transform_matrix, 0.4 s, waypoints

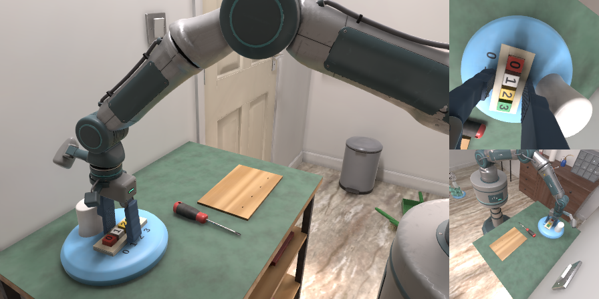R 657 342 56, 8 4 -100, 91 42 9, 52. Base. Camera 29 568 551, 67 -61 -43, -67 -74 1
matrix: -0.417 0.905 0.080 0.657 0.909 0.415 0.037 0.342 0.000 0.088 -0.996 0.056; gripper: 0.052
base: 0.000 0.000 0.000

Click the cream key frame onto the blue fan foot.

matrix: -0.414 0.906 0.088 0.656 0.910 0.412 0.039 0.342 -0.001 0.097 -0.995 0.051; gripper: 0.042
